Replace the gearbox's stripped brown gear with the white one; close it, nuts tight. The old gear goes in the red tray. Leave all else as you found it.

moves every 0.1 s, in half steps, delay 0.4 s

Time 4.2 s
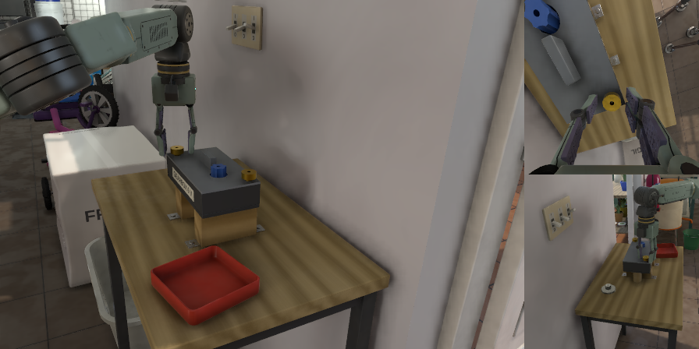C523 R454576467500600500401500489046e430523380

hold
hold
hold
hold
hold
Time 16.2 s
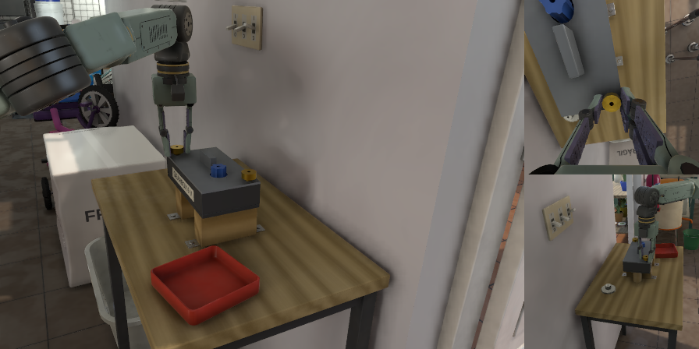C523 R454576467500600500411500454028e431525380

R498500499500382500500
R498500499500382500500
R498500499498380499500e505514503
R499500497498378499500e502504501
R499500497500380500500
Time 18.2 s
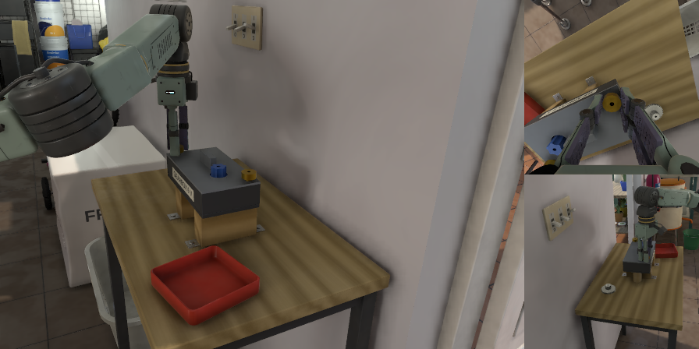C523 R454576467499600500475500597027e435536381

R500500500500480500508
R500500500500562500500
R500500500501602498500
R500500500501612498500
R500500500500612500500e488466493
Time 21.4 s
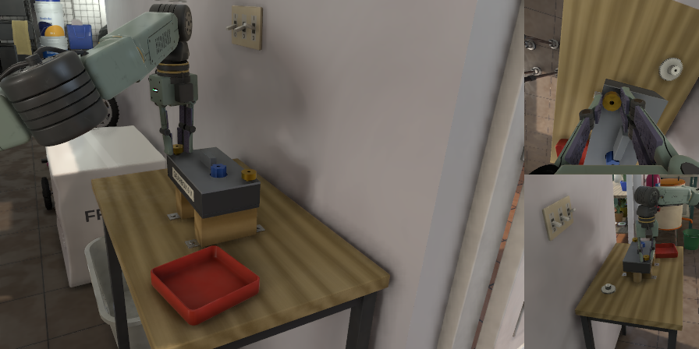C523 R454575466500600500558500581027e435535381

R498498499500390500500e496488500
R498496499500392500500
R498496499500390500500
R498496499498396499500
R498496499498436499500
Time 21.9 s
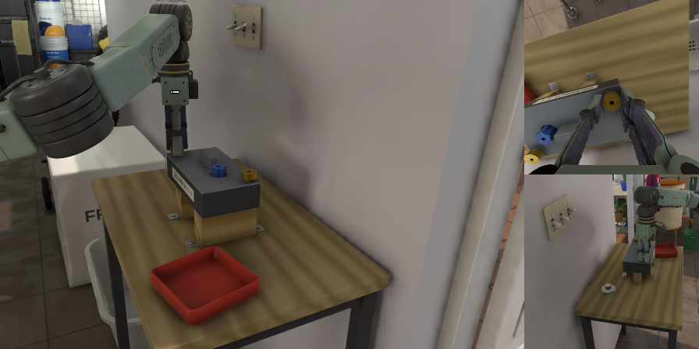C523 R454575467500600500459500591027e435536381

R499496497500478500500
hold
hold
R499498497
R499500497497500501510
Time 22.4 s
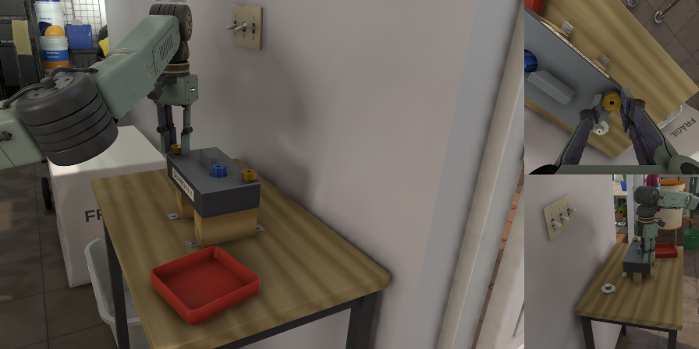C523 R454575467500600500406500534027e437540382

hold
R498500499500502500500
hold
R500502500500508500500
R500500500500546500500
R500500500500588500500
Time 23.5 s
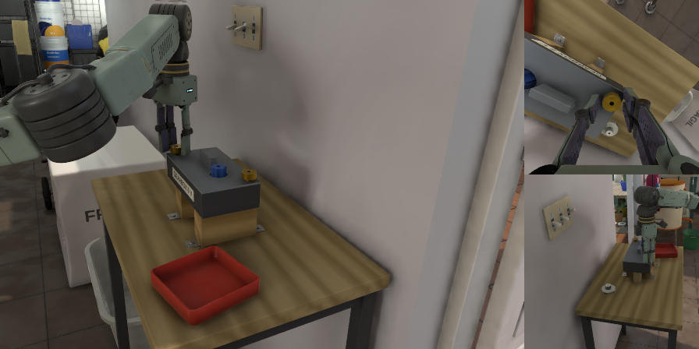C523 R454575467500600500430500571038e435536381

R501500498502608501500
R500500500500612500500e496488500
R499500502500610500500
R499500502500610500500e500500500
R500500500500610500500e502504501
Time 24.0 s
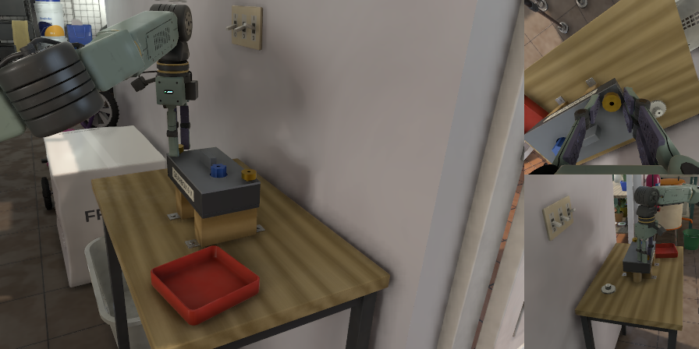C523 R454575466500600500526500596038e432528380

R500500500500612500500e498498499
R500500500500614500500e501504498
R500500500500610500500
R500500500500600500500e501504498
R500498500500564500500
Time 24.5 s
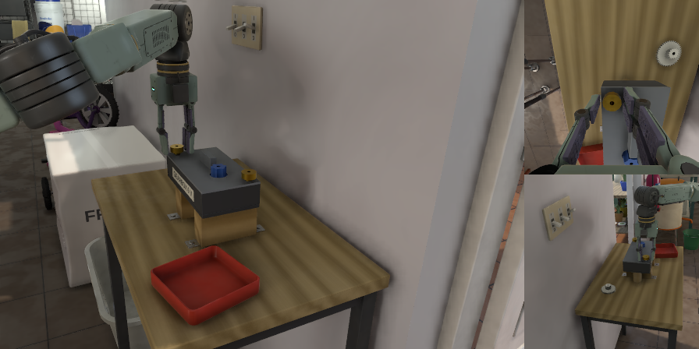C523 R454576467500600500597500526038e432527380

R500500500500524500500e504510500
R500500500
R500500500500498500485
hold
hold
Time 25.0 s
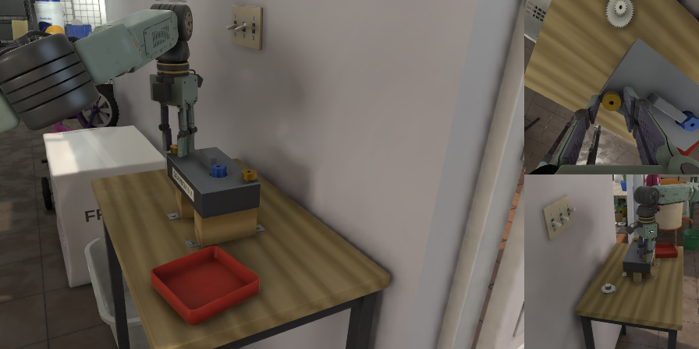C523 R454575467500600500586500449038e432528380

hold
hold
hold
R500500500500500500494
hold
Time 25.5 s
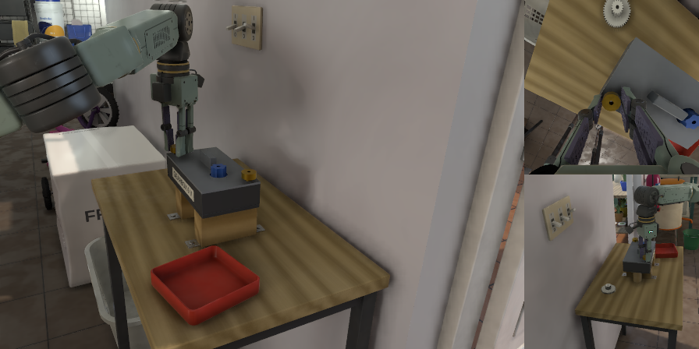C523 R454575467500600500585500448028e433529380

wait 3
R501500498500454500500
R501500498500408500500
R500500500500390500500
R500500500500390500500
R500500500500392500500
R500498500500392500500e503510502
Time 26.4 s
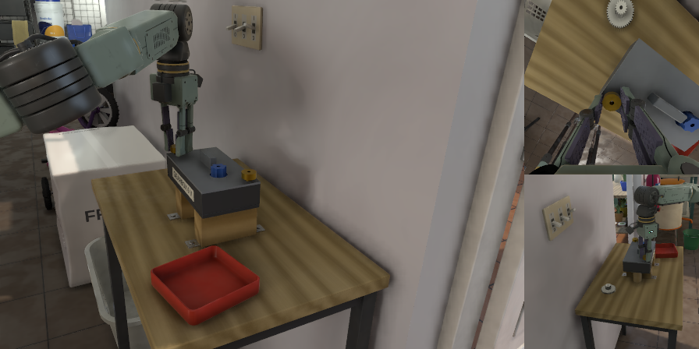C523 R454575467500600500595500469027e434531380

R500498500500388500500e498496499
R500498500500390500500
R500500500500388500500e500500500
R500500500500388500500e498494499
R500498500500392500500
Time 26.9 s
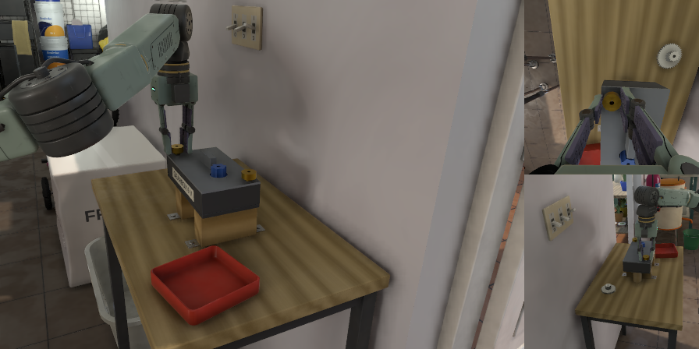C523 R454575466500600500575500566027e435536381

R500498500500388500500e498496499
R500500500500390500500
R498496499500390500500e503510502
R500500500500388500500
R500500500498396499500
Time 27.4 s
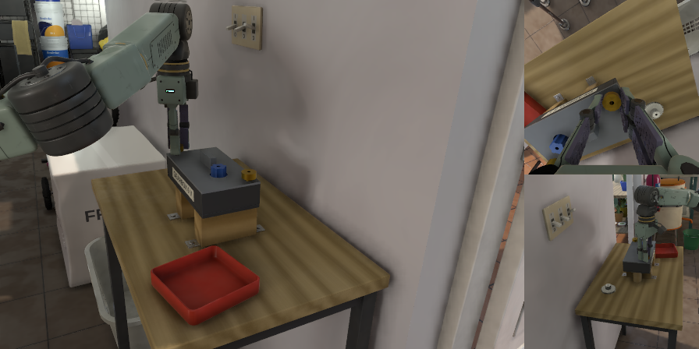C523 R454575467500600500480500598027e436536381

R498500499498438499500
R500498500500480500500
hold
R500500500500500500500
R500498500
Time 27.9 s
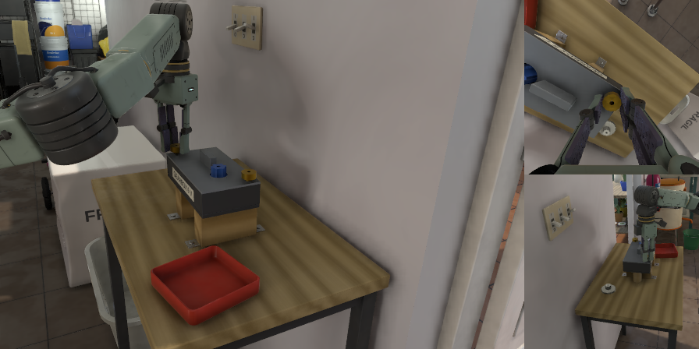C523 R454575467500600500407500537027e437540382

R500488500
R499476502500506500500
R493474517500530500500
R486480536500554500500
R481496549500578500500
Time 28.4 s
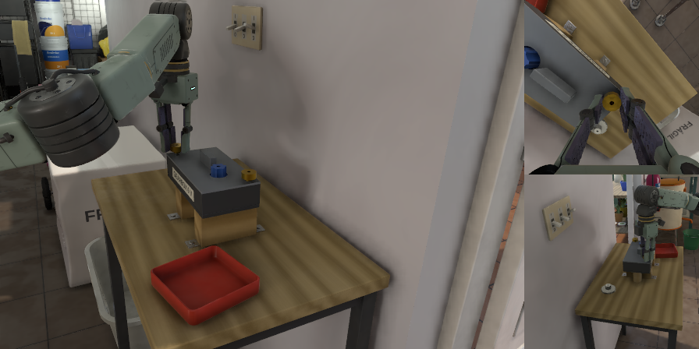C523 R454574467500600500406500534027e437540382

R482512552500592500500
R481524554500600500500
R481530549503600499500
R483536546503598499500e496486528
R485540542502600501500
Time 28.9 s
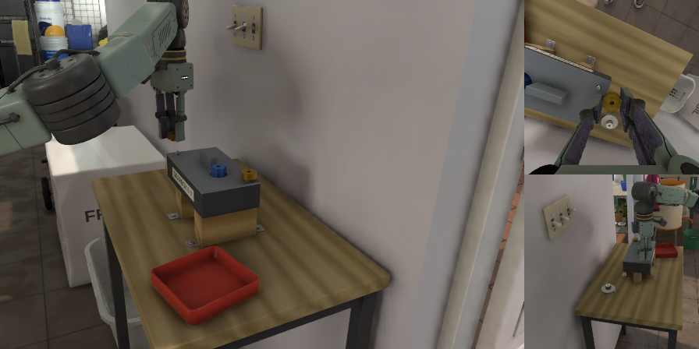C523 R450571476500600499439500579027e436534391

R486544536500600500500
R488552530500602500500
R492554523501600498500
R493558517503602499500e506518510
R495560513502602501500e510532506
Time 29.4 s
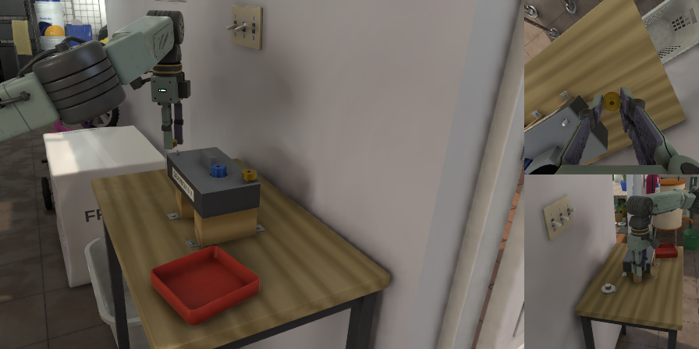C523 R446582489500600500529501596027e435531400

R497558510502592501500e508524507
R497556505500566500500e505518503
R497550501500536500500
R500534500500514500500
R502516501
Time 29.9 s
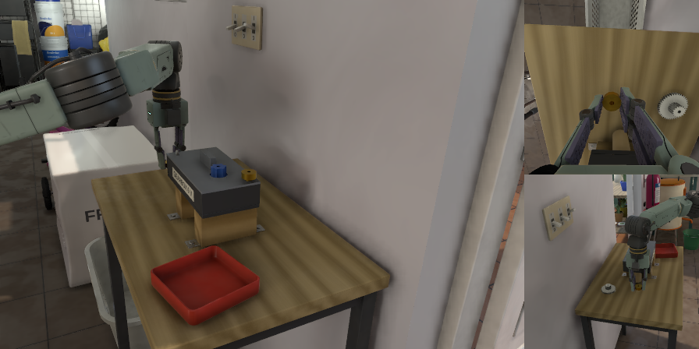C523 R444596493500600500591500542027e436535403

hold
hold
hold
R500500500500500500516
hold
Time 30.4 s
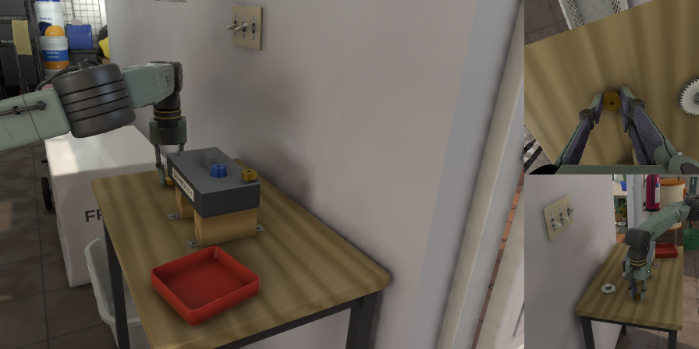C523 R444606493500600500598500518027e437539404

hold
hold
hold
hold
hold
hold
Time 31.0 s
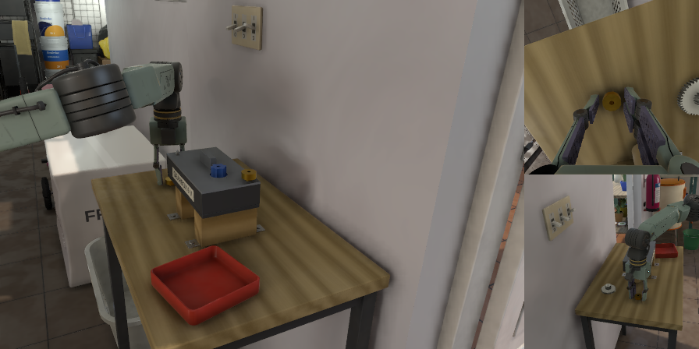C523 R444606493500600500598500518043e437539404

R500488500
R500472500500502500500
R501452498500510500500
R503438495500526500500
R508422491500556500500e492476493
R513416485500586500500e492474491
R521418475500602500500e495480485
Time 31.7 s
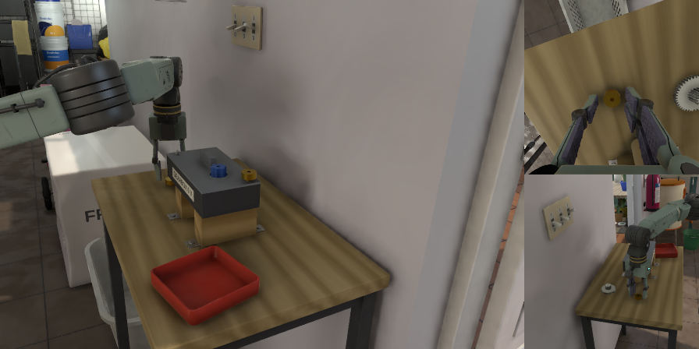C523 R444600493500600500599500515043e436536403

R528426467500604500500e492478477
R535438458500604500500e486466471
R542446450499606502500e491480467
R548456444499606502500e495490465
R551470439499604502500e491482460
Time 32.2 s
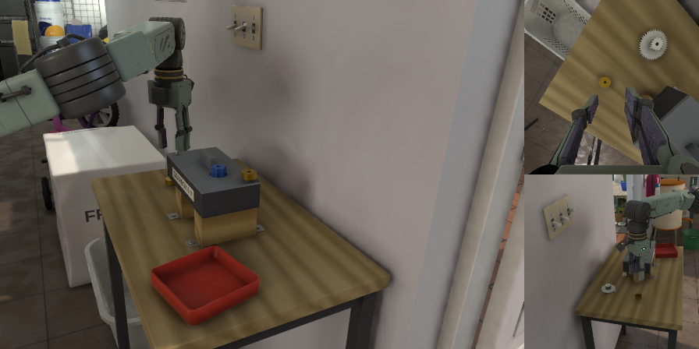C523 R449578488500600501581500441043e434529399

R553478436498604499500e495494460
R557484433498606499500e495500460
R556494435500604500500e491492463
R557494433500606500500e487484463
R557496433500606500500e496502468
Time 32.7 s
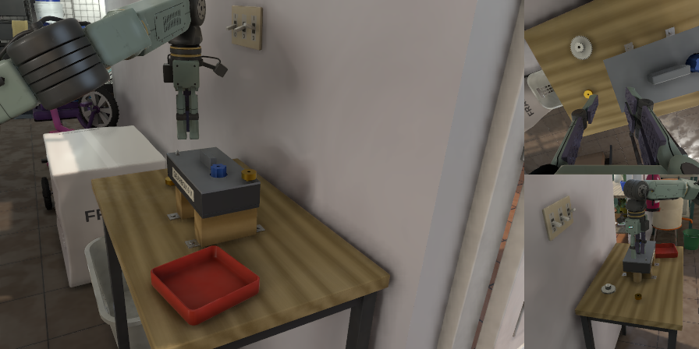C523 R462567472500600500493500400043e432524389

R554498434500604500500e499510469
R556502435498604499500
R558504432498606499500
R558510432500600500500
R555518432500588500500
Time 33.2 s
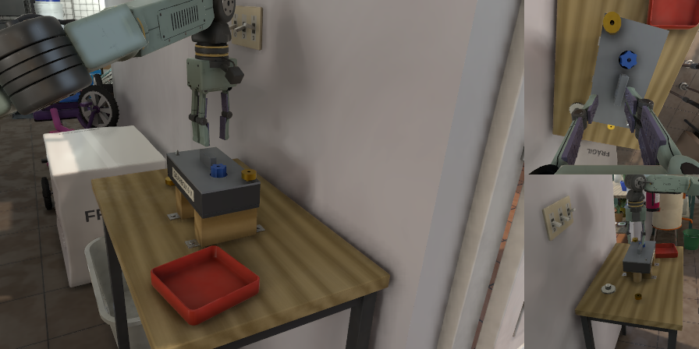C523 R476566456500600501418500443043e430523380

R539530451500556500500
R526538471498526499500
R512538486498508499500
R502530497500502500475
R500516500
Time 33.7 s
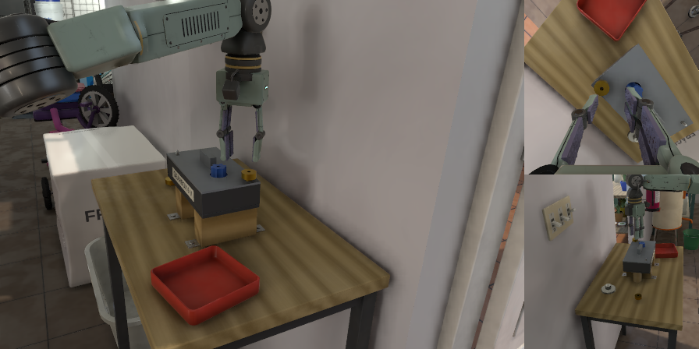C523 R491569437500600500404500529043e428523374

hold
R500500500
hold
hold
hold
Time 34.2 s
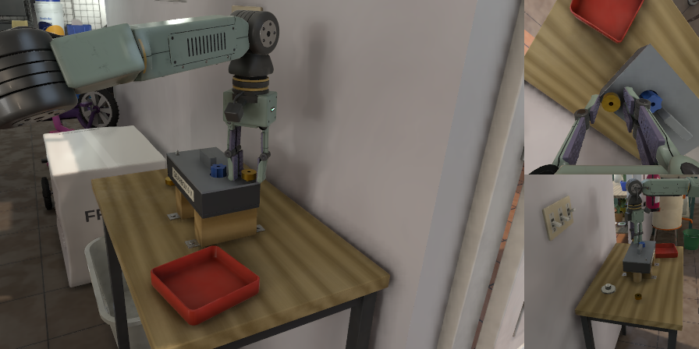C523 R493576435500600500406500535030e429526372

hold
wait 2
R497500501500450500500
R497500501500400500500
R497500501500384500500
R497500501500384500500
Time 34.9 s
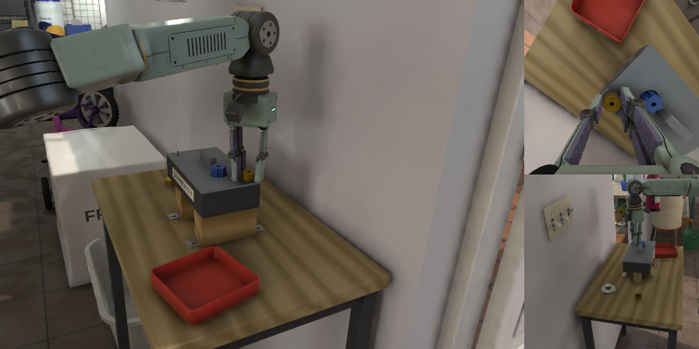C523 R493576435500600500406500535027e429526372

R497500501500380500500
R497500501500382500500
R497500501500380500500
R497500501500380500500
R497500501500382500500
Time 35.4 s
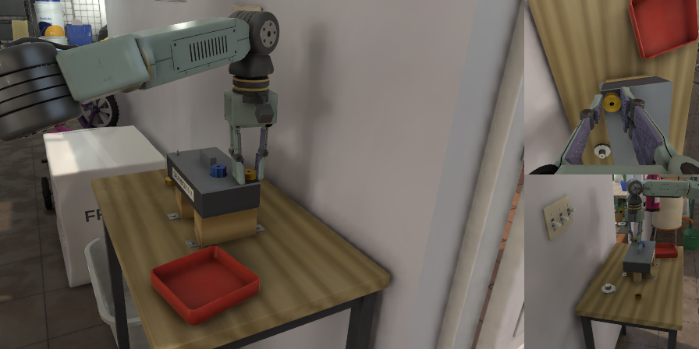C523 R493576435500600500415500448027e431531371

R497500501500382500500
R497500501500382500500
R497500501500382500500
R497500501500380500500
R498500499500380500500
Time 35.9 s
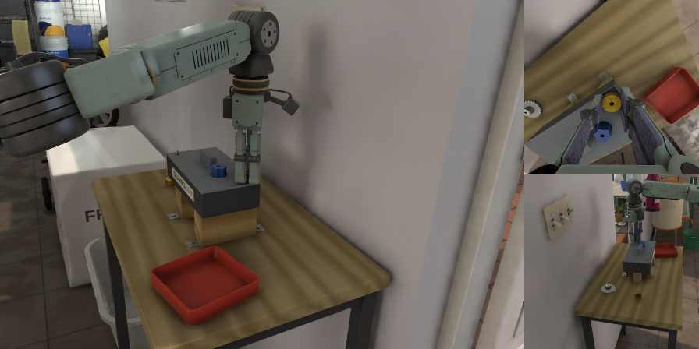C523 R493576435500600500510500401027e433535371

R498500499500380500500
R497500501500380500500e498496499
R497500501500382500500
R498500499500380500500
R498500499500378500500
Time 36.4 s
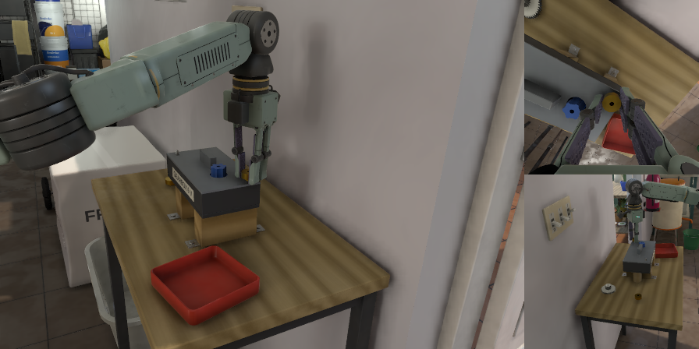C523 R493576435500600500594500465027e434538371

R499500502500382500500e500502500
R499500502500382500500e496486500
R500500500500380500500
R500500500500384500500
R499500502500382500500
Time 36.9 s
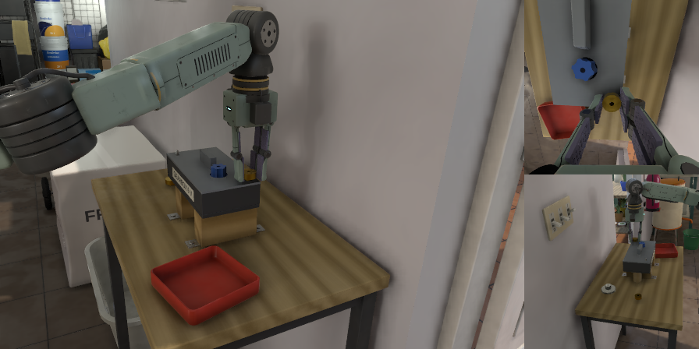C523 R493576435500600500573500568027e434539371

R499500502500384500500
R499500502500400500510
R499500502500482500508
R500500500500570500500
R501498498500610500500
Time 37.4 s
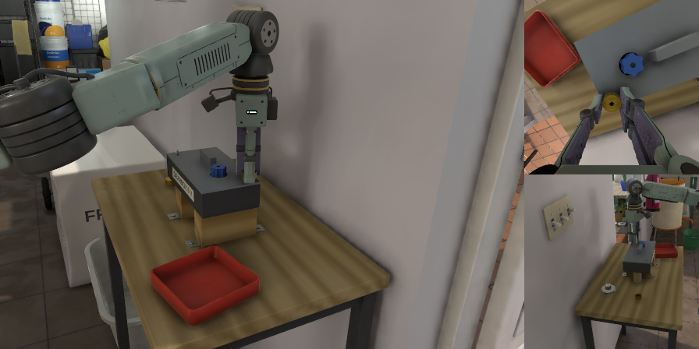C523 R493576435500600500481500598027e434539371

R501500498500618500500
R500500500500618500500
R500500500500618500500
R500500500500618500500
R500500500500620500500
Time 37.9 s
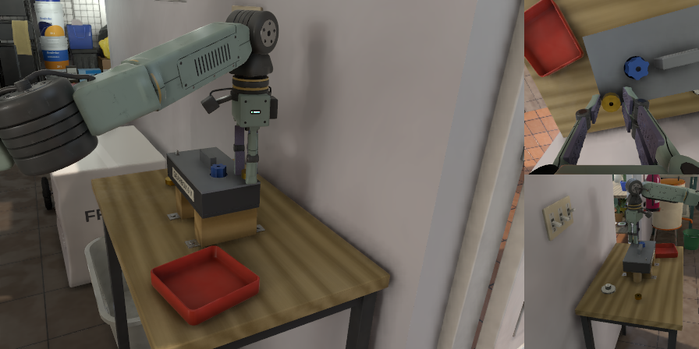C523 R493576435500600500499500600035e434538371

R500500500500618500500
R500500500500620500500
R500500500500618500500
R500500500500618500500
R501500498501618498500
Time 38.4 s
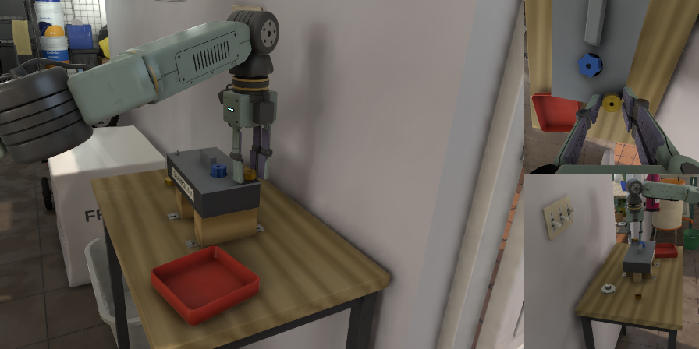C523 R493576435500600500584500555035e433535371

R500500500501618498500
R498500499500618500500
R500500500500616500500
R501500498500618500500
R500500500500618500500e497494501
